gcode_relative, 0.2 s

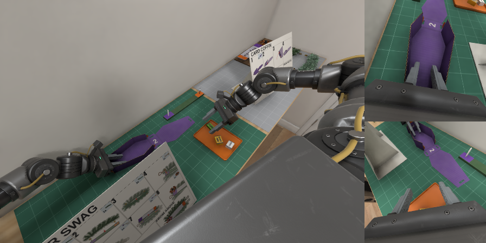R 426 -370 985, 18 67 -72, 96 -27 0, 68. L 530 25 879, 9 -72 -69, -99 -11 0, 30. Base. Head -31 51. Camera 113 -40 1549, 54 -33 -78, -52 -85 0

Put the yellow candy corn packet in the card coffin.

T1 G91 G1 X-26.2 Y-38.7 Z-12.2 A-0.7 B0.2 C-3.2 S67.6
